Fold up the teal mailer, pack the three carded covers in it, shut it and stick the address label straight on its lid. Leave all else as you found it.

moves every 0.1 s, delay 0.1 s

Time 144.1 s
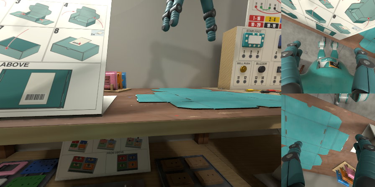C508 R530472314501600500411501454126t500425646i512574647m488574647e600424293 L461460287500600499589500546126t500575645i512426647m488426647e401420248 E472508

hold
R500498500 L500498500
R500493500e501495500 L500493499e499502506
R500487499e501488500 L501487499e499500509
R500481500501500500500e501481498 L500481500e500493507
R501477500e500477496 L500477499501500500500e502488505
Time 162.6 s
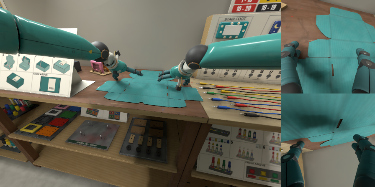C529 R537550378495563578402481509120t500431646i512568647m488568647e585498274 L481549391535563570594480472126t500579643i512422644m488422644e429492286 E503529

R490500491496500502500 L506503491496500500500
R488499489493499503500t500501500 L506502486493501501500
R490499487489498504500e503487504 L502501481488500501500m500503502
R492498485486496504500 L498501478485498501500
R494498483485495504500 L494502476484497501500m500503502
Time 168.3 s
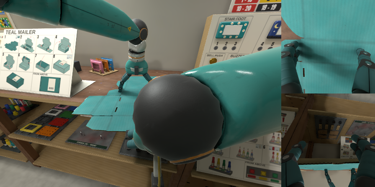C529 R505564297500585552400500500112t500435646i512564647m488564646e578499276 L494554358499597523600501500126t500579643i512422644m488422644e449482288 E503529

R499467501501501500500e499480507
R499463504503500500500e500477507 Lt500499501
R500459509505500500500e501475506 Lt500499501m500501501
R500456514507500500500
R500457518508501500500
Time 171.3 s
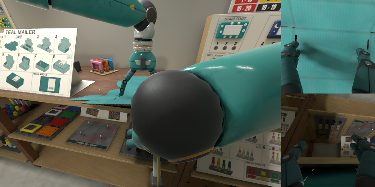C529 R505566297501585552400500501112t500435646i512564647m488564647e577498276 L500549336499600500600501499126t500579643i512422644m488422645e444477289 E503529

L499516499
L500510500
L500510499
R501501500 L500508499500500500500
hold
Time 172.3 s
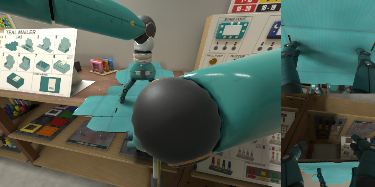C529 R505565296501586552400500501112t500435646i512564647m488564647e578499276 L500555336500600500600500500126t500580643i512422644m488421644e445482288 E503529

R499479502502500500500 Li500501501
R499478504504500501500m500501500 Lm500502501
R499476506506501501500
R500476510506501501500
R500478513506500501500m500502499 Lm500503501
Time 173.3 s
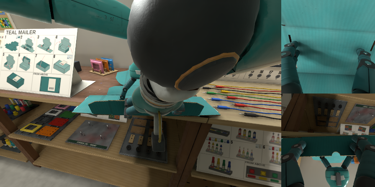C529 R505545307501577564400501500112t500435646i512564647m488564646e578487279 L500554336500600500600500499126t500580643i512422644m488421643e445481289 E503529

R502503528505501501500 Lt500497501m500504502
R502507523504501501500 L500507499
R502508517503501500500 Lm500504502
R501507511m500498501
R501504504
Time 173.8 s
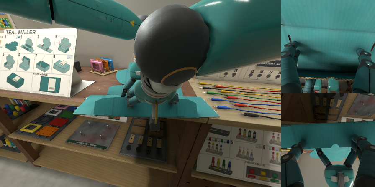C529 R505546318501572569400500500113t500435646i512564647m488567646e579487279 L500555336500600500600500499126t500580643i512422644m488422644e445482288 E503529

R501497491498500500500m500498501 Lt500497502
R500492479496501500500m500498501 Lm500504502
R499493468493500500500m500497501e500495501
R500493466492500501500e502495501 Lt500496502i500502501
R507479478493500504500m500497500
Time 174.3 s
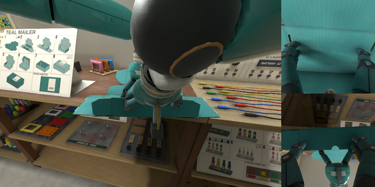C529 R505543308500576565400500500112t500435646i512564647m488565647e579486279 L500555336500600500600500499126t500580643i512422644m488422644e445481288 E503529

R513465496495500506500m500498500 Li500503501
R511469518
R505486533499500502500m500501500 Lm500505502
R501511538
R501531538
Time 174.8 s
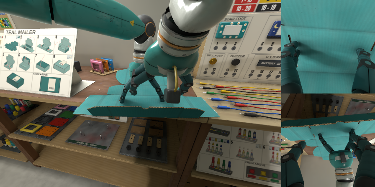C529 R509532314495580560400494501111t500435646i512564647m488563647e587478278 L500555336500600500600500499126t500579643i512422644m488422644e445481288 E503529

R502542534m500501500
R502543530
R501535521e492515499
R500524512500500500500 L500506499
R501516506 L500499499
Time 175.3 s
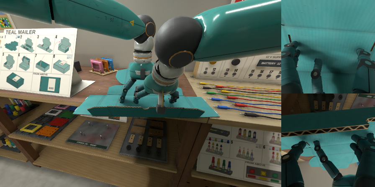C529 R509550329495580560400494501112t500435646i512564647m488564647e584487277 L500555336500600500600500499126t500579643i512422644m488422644e445481288 E503529

R500512501 L500493498
R501510500 L500493499i500501500m500503501
Rt500501500 Lt500501499i500499499m500498499
Lt500503499m500496499
R502510500499500501500t500502500 Li500498500
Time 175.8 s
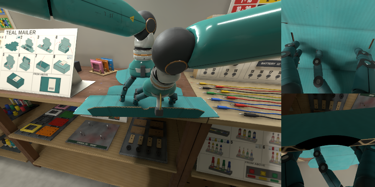C529 R509552330496580561400495501113t500434645i512564646m488564647e582489278 L500553336499600500600501499126t500577644i512424645m488425646e444480289 E503529

Lt500502499m500498499
Rt500502501
L500501502
Rt500503502 L500501503
Ri500500501
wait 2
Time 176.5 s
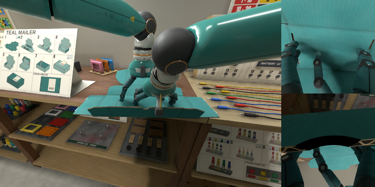C529 R509552330496579561400495501113t500434646i512564646m488564647e582489278 L500553336499600500600501499126t500579643i512422645m488422644e445480289 E503529

Rt500503501 L494484501t500489502i500511502m500508502
L487468503501500499500t500485502i500514502m500512502
L482465513506497492500t500485502i500510501m500509502
R501510500 L481472522511495484500t500490501i500512500m500513501
Ri500499500 L480474527513494481500t500494500i500511500m500513500
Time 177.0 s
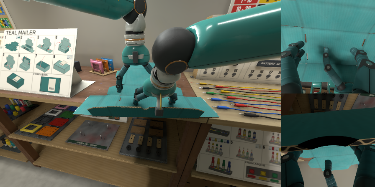C529 R509552330496579561400495501113t500434646i512565647m488564647e582489278 L494541339507600507600493502113t500564646i512435647m488433647e436475289 E503529

L481475528514494480500t500496500i500511500m500512500
L478485527515494479500t500496500i500511500m500511500
Rt500504501 L473496527515493479500t500495500i500512500m500512500
Rt500504500 L471502526515493478500t500493500i500512500m500512500
L471503526516494478500t500492500i500505500m500505500
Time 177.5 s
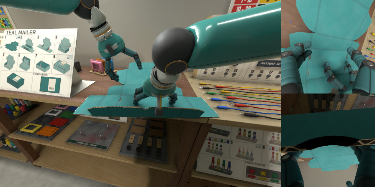C529 R509552330496579561400495501113t500434646i512564646m488564647e582489278 L483532354540585535589455507086t500556646i512453647m488452647e408476283 E503529

L471503526516493478500t500491500i500504500m500505500e466523478
Rt500504501 L473504526516493479500t500491500
L476513526514494482500t500502500i500501500m500501500
L480522525511496485500t500495499i500508499m500507499
Rt500505502 L484527525510496487500t500499500i500501500m500501500
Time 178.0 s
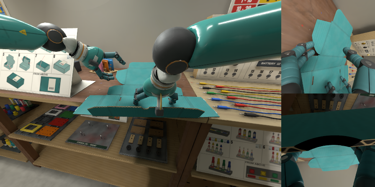C529 R509552330496579561400495501113t500434645i512565646m488564647e583489278 L469535368560553560566425499072t500548646i512459647m488458647e393490273 E503529

Ri500498501 L485526523509495488500t500496500
L490518514506497493500t500497500
L495508505
hold
hold
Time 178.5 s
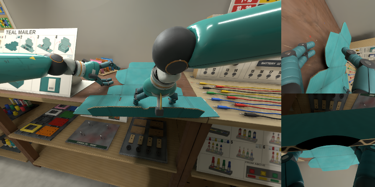C529 R509552330496579561400495501113t500434645i512565647m488564647e582489278 L464542376563537568556417493065t500542646i512460647m488460647e398508268 E503529

L501502501
hold
Ri500497501 L509502500500503499500
R501509500499500500500t500505502 L523502499502509499500
R501509500499500499500 L533503498504513499500
L534503498504514499500
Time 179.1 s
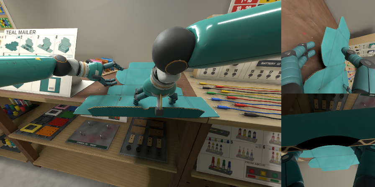C529 R509552330497579561400495501113t500435646i512565646m488564647e582489278 L470543375569535563554417487065t500542646i512460647m488460647e402511269 E503529

Rt500505501 L527498496505511500500
Ri500496501 L515489494507508504500
L506484489511510510500
L503481484518518515500
L503483479522524518500
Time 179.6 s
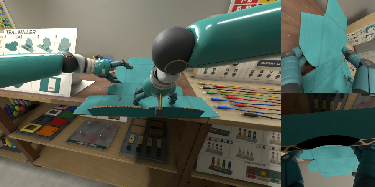C529 R509552330497579561400495501113t500435646i512565646m488564647e582489278 L480538370579533552556426462066t500542646i512459647m488460647e408512271 E503529

L504483476523528518500
Ri500495501 L504485475522529516500
L503487474520528513500i500502500
L502488472519526512500
Rt500505501 L501490471517525510500i500504500
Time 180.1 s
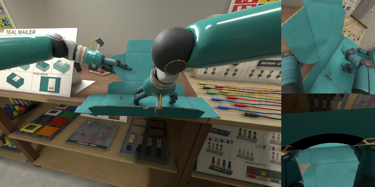C529 R509552330497579561400495502112t500435646i512564646m488564647e582489278 L481530356587541526541468415067t500542646i512457646m488459647e403508271 E503529

L500493470517521510500
L500497469518516509500i500505500m500502500
L500501469515511507500m500503500
L500502470511508504500i500504500
Ri500496502 L500504471508506502500m500504500
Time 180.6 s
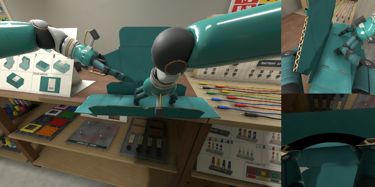C529 R509552330497579561400495501112t500435646i512564646m488564647e582489278 L480528339586549514516501401066t500542646i512461646m488458647e395506267 E503529

L499508472506504502500i500501500
Rt500504500 L498511473506504501500
Rt500504500 L498514474506504501500i500498500m500505500
L499512481504503501500
L500506491502502500500i500498500m500506499
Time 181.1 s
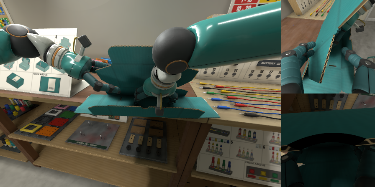C529 R509552330496579561400495501112t500435645i512564647m488564647e582489277 L479533325585550514508514401065t500542646i512461646m488458647e386510257 E503529

Rt500504501 L500502498
Li500499500m500507499
Lm500508499
hold
Ri500495501 Lm500509500
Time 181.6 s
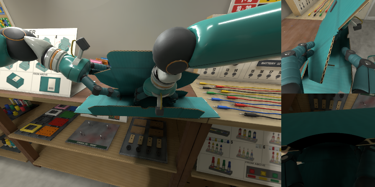C529 R509552330496579561400495501112t500435645i512564647m488564647e583489277 L479534323586549514507515401066t500542646i512460646m488457646e385511255 E503529

Rt500504502 L499497507497499500500t500509500i500490500m500499500
L497490518494497500500t500514500i500484500m500491501
L495487528492496499500t500513500m500487501
L493489531492495499500m500488500
L491493531490494498500m500492499
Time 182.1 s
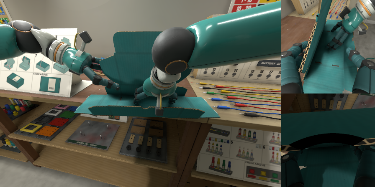C529 R509552330497579561400495501112t500435646i512564647m488564647e582489278 L478530332586550513511507401091t500555646i512446647m488447647e388508260 E503529

Rt500504501 L489495532487492496500m500497499
L487498532484488493500m500500499
L485500531482484491500m500502500
L479503528483481491500
Ri500496501 L469505525484479491500
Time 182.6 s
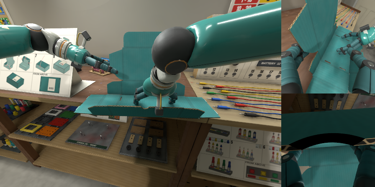C529 R509552330497579561400495501112t500435646i512564647m488564647e582489278 L471527348588544518531477407095t500556646i512444646m488444646e395506267 E503529

L464510510491486496500
L467516484503500505500
Rt500504500 L472521466510510510500
L477523460511514512500
L482522460511514512500
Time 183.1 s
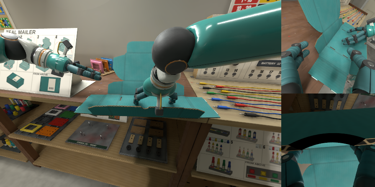C529 R509552330497579561400495501112t500435645i512564646m488564647e582489278 L454535343585548523537477410095t500557646i512444646m488445647e386507259 E503529

Rt500503501 L486522460511515511500
L491523460511515510500
L496523460511516510500
L508518468510514508500
L524511484508510505500
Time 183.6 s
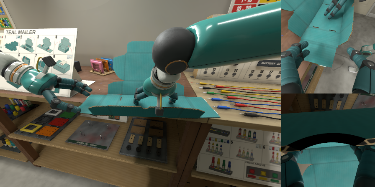C529 R509552330496579561400495501112t500435645i512564646m488564647e582489278 L449547321579560513513503401095t500557646i512444646m488445647e376508245 E503529

L526506495506507502500
L515502500503503500500
hold
hold
hold
L511497508502501500500
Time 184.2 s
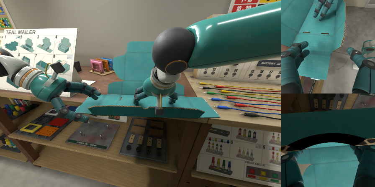C529 R509552330496579561400495501112t500435645i512564646m488564647e582489278 L457549318578561511505511401095t500557646i512444646m488445647e377510246 E503529

L520494517505502501500
L517490523506500501500
L507488525505498501500
L503487526505496501500
L506487524505495501500
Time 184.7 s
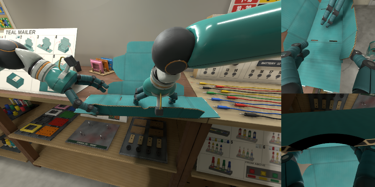C529 R509552330497579561400495501112t500435645i512564646m488564647e582489278 L463545327577561515505518402096t500558646i512444646m488445647e382510252 E503529

L513490517504493501500t500498500
L518494510503491501500t500497500
L521498501502491501500
Ri500496502 L521501494501493500500t500497500
L515503494500496500500
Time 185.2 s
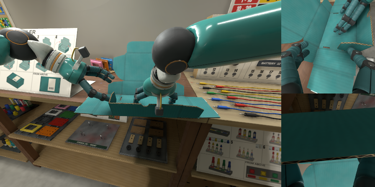C529 R509552330497579561400495501112t500435645i512564646m488564647e582489278 L470541334573562529517525405095t500557645i512444646m488445647e384508256 E503529

L504503497
L481502502497503499500
Ri500496501 L462501506493505497500
L464495509488500492500t500501500
L477492511484493489500t500502500
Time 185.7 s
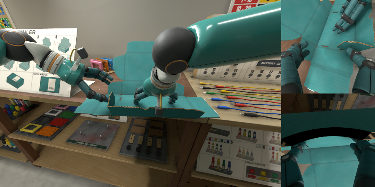C529 R509552330496579561400495501112t500435646i512564647m488564647e582489278 L466541333574562526517520404093t500555645i512444646m488445647e383508255 E503529

L484498517483489489500
L486507524483488490500
L493515530484490490500
L502519533485491491500
L517516523488493494500
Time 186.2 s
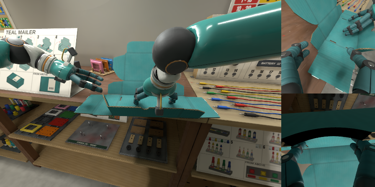C529 R509552330496579561400495501112t500435645i512564647m488564647e583489278 L457542344582553522534486407095t500556645i512444646m488445647e388509259 E503529

Ri500497500 L527509511492494496500
L526503501496497498500
R501510498498500499500 L520499494499500500500
R501509498495500500500 L511497490501505501500
R500508498491500500500 L502498487503510503500
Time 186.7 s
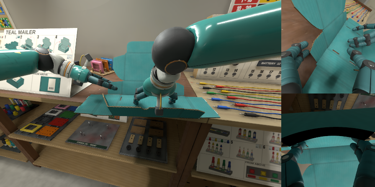C529 R509552330497579561400495501112t500435645i512564646m488564647e582489278 L468546349584550521539472412095t500556645i512444646m488445647e397511265 E503529

R500508498489500500500 L497497480505515505500
R500507497489500501500 L495495473506517507500i500501500
R500507497489500501500 L498494471505513507500
R500506497489500502500i500497502 L505495474503507505500
R500506498490500502500 L514496481502503504500i500504501
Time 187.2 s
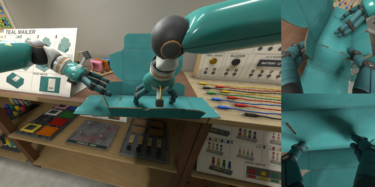C529 R509552330497588547400496501112t500435645i512564646m488564647e581486279 L468543336582557506520482404096t500556645i512442646m488445647e392509263 E503529

R500506498490501502500t500503501 L522498489501501504500
R500506498 L527499499499499503500i500504501
L529501506497499501500i500504501
Ri500499500 L524502508497499500500
Ri500500499 L517502508498499500500
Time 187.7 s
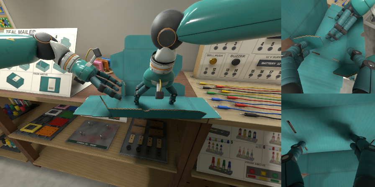C529 R509552330497593537400496502112t500434645i512562648m488564647e579485279 L479542332579562506520483403095t500557645i512444647m488445647e394508265 E503529

Rt500504501 L508502506
L498501502
Ri500502500 L478498500499499498500i500500499
Ri500502500 L463496500498498496500i500499499
L472497500i500498499
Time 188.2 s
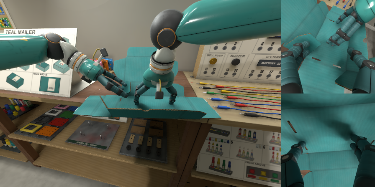C529 R509552330497593537400496502111t500435645i512563647m488564647e579485279 L479542334579561506521481404093t500557645i512448647m488445647e396508266 E503529

Li500498500
L500500501i500498500
hold
L496499500t500495500i500505500m500504500
L479494498t500487500i500512500m500512500
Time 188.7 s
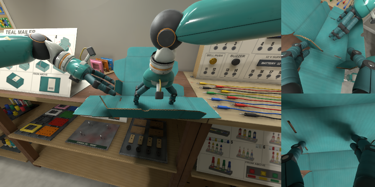C529 R509552330497593537400497502112t500435645i512564647m488564647e579485279 L472541334581559506522480405094t500557645i512445646m488445647e392507264 E503529

L460489495500498500500i500512500m500512500
L456492489498488503500t500492500i500505500m500510500
L462497482495478505500t500496500i500505500
L468501479495472505500t500504500i500501500m500501500
L472504479496471504500t500499500i500508500m500506500
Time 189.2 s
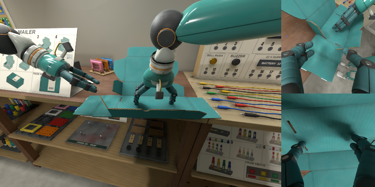C529 R509552330498593537400497502112t500434645i512564647m488564647e579485279 L455538330576563517538478410070t500544645i512456646m488458647e378502253 E503529

L477507479497472502500t500497500i500502500m500501500
L480510480497472501500t500490500i500506500m500506500
L484514480498472499500t500498500i500501500m500501500e485493469
L488516480499473498500i500499500m500499500e492513468
Rt500504501 L491519479500472497500i500497500m500497500e502540463
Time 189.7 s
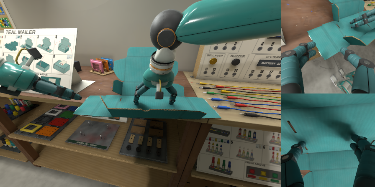C529 R509552330498593537400497502112t500435645i512564647m488564647e579485279 L442542319555568549579476444060t500539646i512462647m488462647e364492233 E503529

L492522480501471497500t500501500e513560458
L493524482502472496500
L496522485503476496500
L499521487503479497500e536556462
L500515491502485498500e533544470
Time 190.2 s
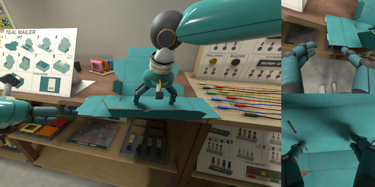C529 R509552330498593537400497502112t500435645i512564647m488564647e579485279 L439553309530563571594470486065t500541645i512460647m488460647e370519212 E503529

L500507496e518521485
hold
hold
hold
hold
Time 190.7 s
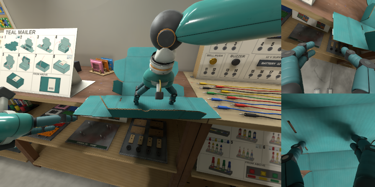C529 R509552330498593537400497502112t500435645i512564647m488564647e579485279 L438557307522561576595469498065t500541645i512460647m488460647e379530205 E503529

hold
L501501500
hold
L500500500
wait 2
Rt500504502 L501510501502500500500e532528480
L501521502504499500500e560547464
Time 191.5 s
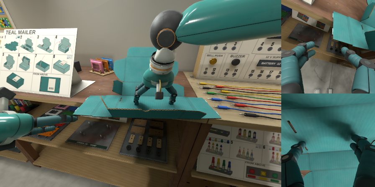C529 R509552330498593537400497502112t500435645i512564647m488564647e579485279 L438557307522561576595469497065t500541645i512460647m488460647e379530204 E503529

L500527502504498500500e566542465
L500524504504498501500e554526477
Rt500504501 L500520513e534515497
L501514522501499500500
L500503519
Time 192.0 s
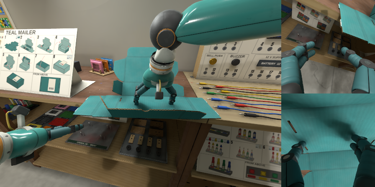C529 R509552330498593537400497502112t500435646i512564647m488564647e579485279 L438569312520556580595469498065t500541645i512460647m488460647e406547193 E503529

Rt500503500 L500491510
L498485504500500498500
L497483503500500496500
L497479503499500494500
L499473503498501492500
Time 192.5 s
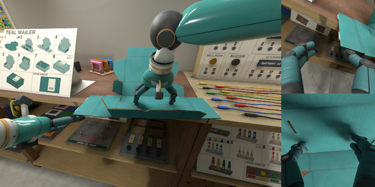C529 R509552330498593537400497502113t500434645i512564647m488564647e579485279 L438563316522555580594465498065t500541645i512460647m488460647e405548198 E503529

L504469502498501489500
L510468502498501487500
L516471502497501486500
L521473503497501486500
L526476505498501486500t500501500
